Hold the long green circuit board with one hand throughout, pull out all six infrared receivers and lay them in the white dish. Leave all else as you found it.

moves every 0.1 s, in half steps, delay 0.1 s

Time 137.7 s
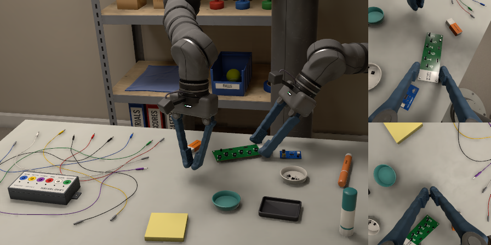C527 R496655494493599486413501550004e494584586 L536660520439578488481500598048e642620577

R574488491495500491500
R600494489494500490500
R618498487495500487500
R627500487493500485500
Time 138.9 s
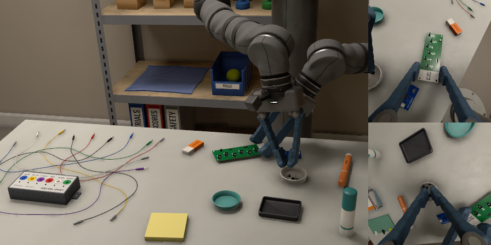C527 R549654488512596475416523549004e514587583 L536660520439578488481500598048e642620577

hold
hold
hold
hold
R500508500
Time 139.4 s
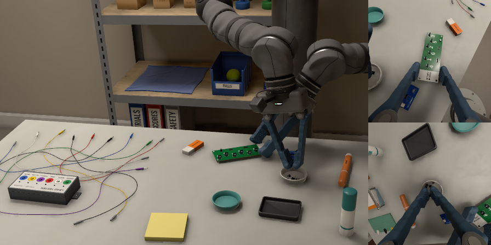C527 R551655487513596474416525549004e515587583 L536660520439578488481500598048e642620577

R499516498
R500520500
R500518500
R500512500
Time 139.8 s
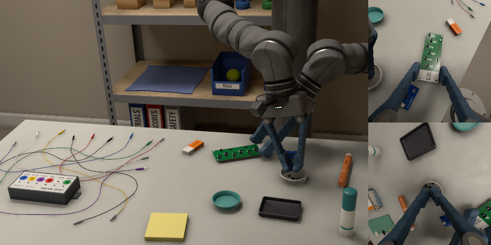C527 R551657487513596474416525549004e516587583 L536660520439578488481500598048e642620577

R500508500500500500507
R502500499
R500496500
R500488500
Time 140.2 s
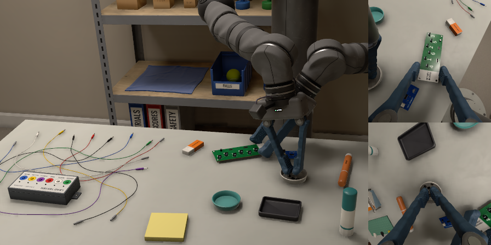C527 R551658487513596474416525549013e517588583 L536660520439578488481500598048e642620577

R499482498
R500462500
R498442501
R498416504
